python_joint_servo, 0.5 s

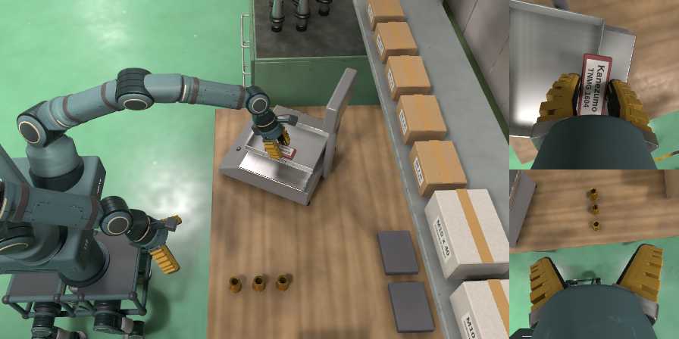R joints -22 2 -24 129 132 -18 32, 498 -242 276, 57 2 -82, 4 -100 0, 87. L joints -21 62 -43 58 40 48 133, 781 146 174, 39 -20 -90, -44 -90 0, 38. Torso joints 103. Camera 688 -749 1271, 1 60 -80, 100 -3 -1
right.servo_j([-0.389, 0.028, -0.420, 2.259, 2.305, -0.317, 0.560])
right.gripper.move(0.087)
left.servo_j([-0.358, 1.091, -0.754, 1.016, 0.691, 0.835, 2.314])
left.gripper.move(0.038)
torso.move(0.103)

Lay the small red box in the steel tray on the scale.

right.servo_j([-0.388, 0.027, -0.420, 2.260, 2.306, -0.317, 0.559])
left.servo_j([-0.242, 1.174, -0.803, 0.873, 0.710, 0.832, 2.466])
left.gripper.move(0.034)
